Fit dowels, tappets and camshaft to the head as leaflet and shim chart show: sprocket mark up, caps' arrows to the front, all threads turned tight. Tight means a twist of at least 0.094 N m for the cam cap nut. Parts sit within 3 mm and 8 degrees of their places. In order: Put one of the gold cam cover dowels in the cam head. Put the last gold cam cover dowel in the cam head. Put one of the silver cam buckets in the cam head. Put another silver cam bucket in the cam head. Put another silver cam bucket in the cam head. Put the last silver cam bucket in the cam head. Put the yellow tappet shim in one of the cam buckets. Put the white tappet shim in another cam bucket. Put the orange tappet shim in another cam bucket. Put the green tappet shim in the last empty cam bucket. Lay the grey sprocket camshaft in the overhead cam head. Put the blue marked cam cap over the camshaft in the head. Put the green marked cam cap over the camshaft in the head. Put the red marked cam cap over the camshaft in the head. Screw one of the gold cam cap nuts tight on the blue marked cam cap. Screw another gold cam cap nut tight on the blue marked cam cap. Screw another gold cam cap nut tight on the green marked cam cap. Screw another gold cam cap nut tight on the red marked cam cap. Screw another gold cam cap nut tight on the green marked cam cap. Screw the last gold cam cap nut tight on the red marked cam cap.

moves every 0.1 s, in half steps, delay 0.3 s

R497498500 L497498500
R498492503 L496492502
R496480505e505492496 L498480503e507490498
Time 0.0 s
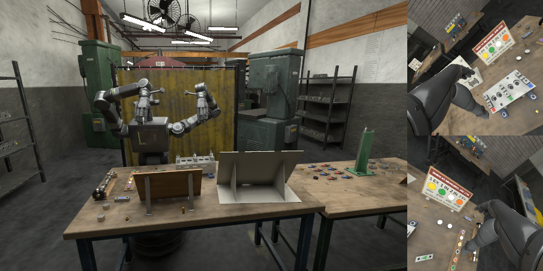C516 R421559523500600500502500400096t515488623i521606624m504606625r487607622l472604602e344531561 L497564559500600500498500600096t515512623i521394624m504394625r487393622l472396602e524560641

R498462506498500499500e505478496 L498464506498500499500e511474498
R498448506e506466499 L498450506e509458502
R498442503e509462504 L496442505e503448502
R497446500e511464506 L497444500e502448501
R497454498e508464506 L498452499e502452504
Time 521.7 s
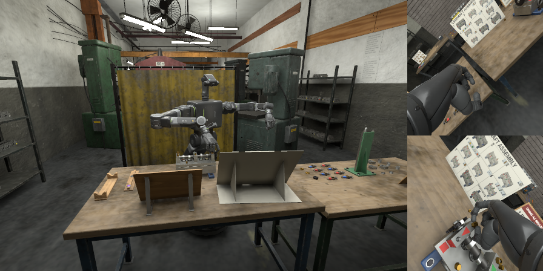C516 R517619547500600500553500415000t509537607i526555609m506544569r490542560l478541555e424569577 L640604643499600494513506599012t517472607i518434608m506457574r490460566l478461560e632565745

Rt508507496
Rt508507496i496494496
Ri497493496
Rt505508496
Rt503500499i499501499
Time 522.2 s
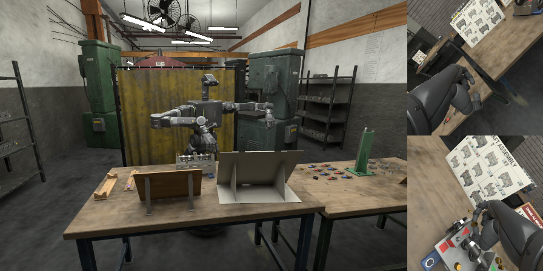C516 R517619547500600500553500415001t514535607i522557609m506544570r490542561l478541556e424569577 L640604643499600494513506599012t517472607i518434608m506457574r490460566l478461560e632565745

Rt502499499i499503500
Rt502498499i499505500
Rt499498499i500504500
Rt495499500i505501500
Rt490501500i509498500
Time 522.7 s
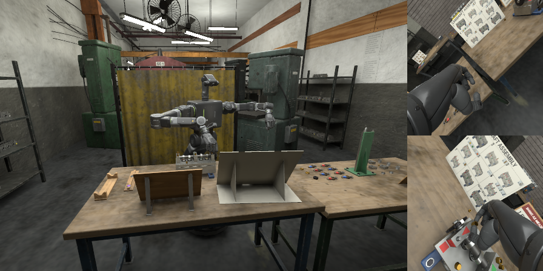C516 R517619548500600500553500415004t519533606i518560609m506544570r490542561l478541556e424569577 L640604643499600494513506599012t517472607i518434608m506457574r490460566l478461560e632565745

Rt489503501i510496500
Rt493504500i505495500
Rt500506499i500494498
Rt505508498i496492497
Rt506509497i494491496
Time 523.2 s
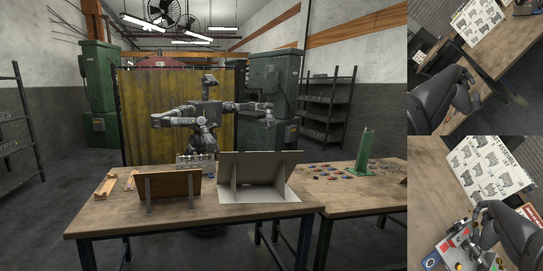C516 R517619548500600500553500415004t508533606i528559609m506544570r490542561l478541556e425569577 L640604643499600494513506599012t517472607i518434608m506457574r490460566l478461560e632565745

Rt506506498i496494498
Rt507506497i496494497
Ri496494496
Rt508506496
Ri496494496
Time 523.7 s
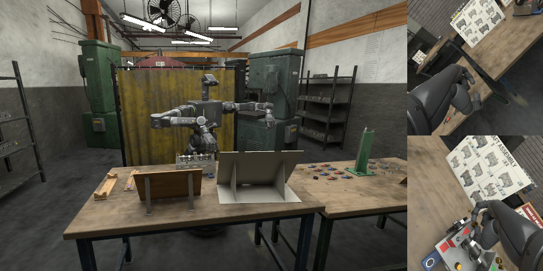C516 R517619547500600500553500415000t509536607i526555609m506544570r490542561l478541556e424569577 L640604643499600494513506599012t517472607i518434608m506457574r490460566l478461560e632565745

Rt507507496
Rt506508495i497494496
Rt506508495
hold
Rt502500499i499502500
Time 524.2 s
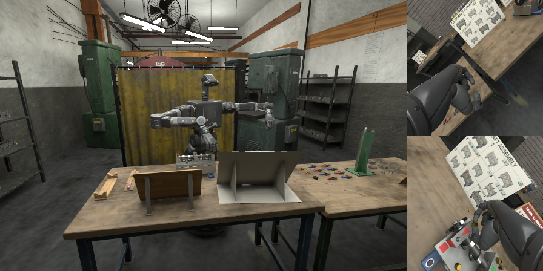C516 R517619547500600500553500415002t515534607i521557609m506544570r490542561l478541556e424569577 L640604643499600494513506599012t517472607i518434608m506457574r490460566l478461560e632565745

Rt502498499i499505500
Rt500498499
Rt496499500i503503500
R498500499t492500500i508499500
Rt489502500i510496499
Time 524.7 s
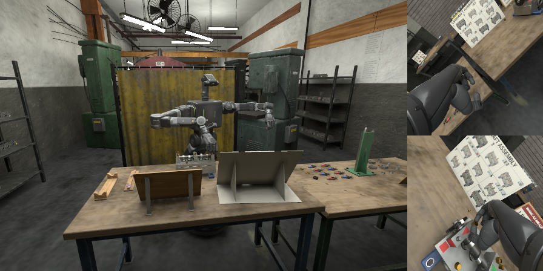C516 R517619548500600500553500415004t519533606i518560609m506544570r490542561l478541556e424569577 L640604643499600494513506599012t517472607i518434608m506457574r490460566l478461560e632565745

Rt491503500i507495500
Rt497505499i502495499
Rt503507499i497493498
Rt506509498i495491497
Rt507506499
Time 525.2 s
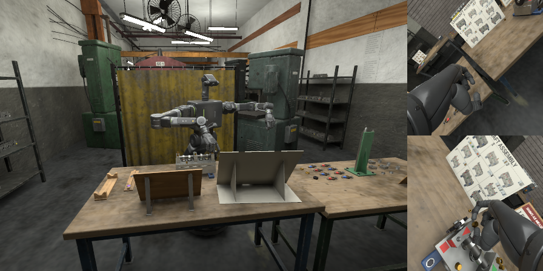C516 R517620548500600500553500415002t507534606i528558609m506544570r490542561l478541556e424569577 L640604643499600494513506599012t517472607i518434608m506457574r490460566l478461560e632565745

Ri496494497
Rt507505497i495495496
hold
Rt507506496i495494496
Rt507507496i496494496
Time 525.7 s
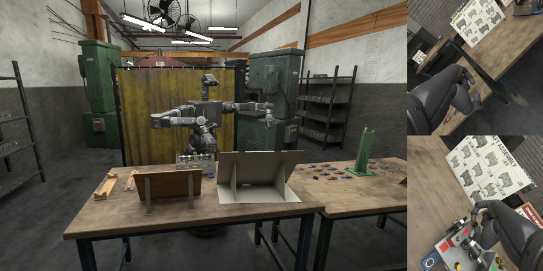C516 R517619547500600500553500415000t510537607i527555609m506544570r490542561l478541556e424569577 L640604643499600494513506599012t517472607i518434608m506457574r490460566l478461560e632565745

Rt507507496
Rt506508496
Rt505508496i500493496
Rt502500499i498501499
Rt502499499i498504499
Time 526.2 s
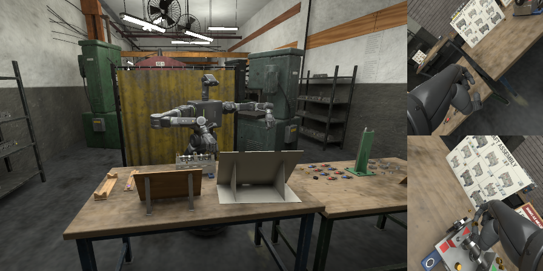C516 R517619547500600500553500415002t517534607i520557609m506544570r490542561l478541556e424569577 L640604643499600494513506599012t517472607i518434608m506457574r490460566l478461560e632565745

Rt502498499i499505500
Rt498498499i501503500
Rt493499500i506501500
Rt489501500i510497500
Rt490503500i509496500
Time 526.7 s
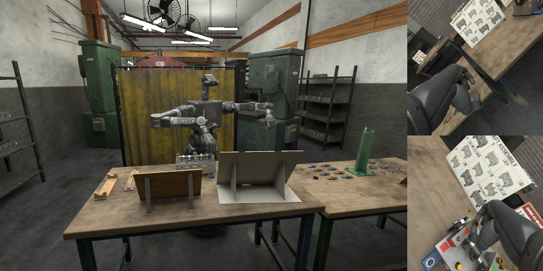C516 R517620548500600500553500415006t520532605i518562608m506544570r490542561l478541556e424569577 L640604643499600494513506599012t517472607i518434608m506457574r490460566l478461560e632565745

Rt495504500i504495500
Rt501506499i499493498
Rt505508498i495491497
Rt506508498i495492497
Rt506506498
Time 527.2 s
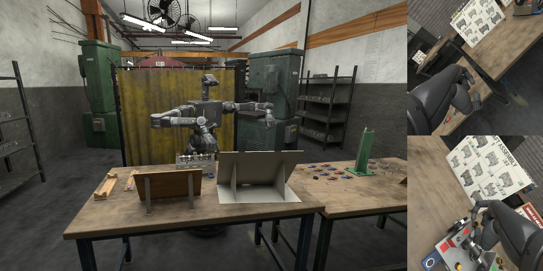C516 R517620547500600500553500415001t508535606i528557609m506544570r490542561l478541556e424569577 L640604643499600494513506599012t517472607i518434608m506457574r490460566l478461560e632565745

Rt507506498i496495497
Rt507506497i495495496
Rt507506497
Rt507506496i496494496
Rt507507496
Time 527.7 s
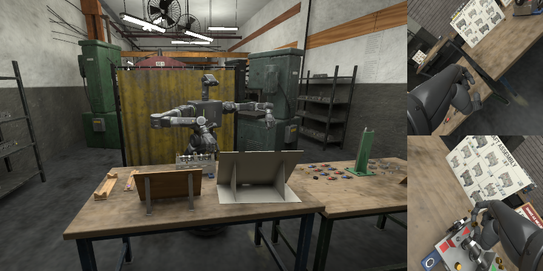C516 R517619547500600500553500415000t510536607i526555609m506544570r490542561l478541556e424569577 L640604643499600494513506599012t517472607i518434608m506457574r490460566l478461560e632565745

Rt507507496i498493496
hold
Rt504508496i499493496
Rt502499499i499503499
Rt502498499i499505499
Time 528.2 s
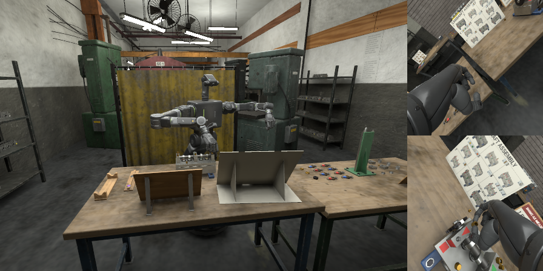C516 R517619547500600500553500415002t517534607i520557609m506544570r490542561l478541556e424569577 L640604643499600494513506599012t517472607i518434608m506457574r490460566l478461560e632565745

Rt500498499
Rt495499499i503502500
Rt490501500i508499500
Rt489502500i510496500
Rt492503500
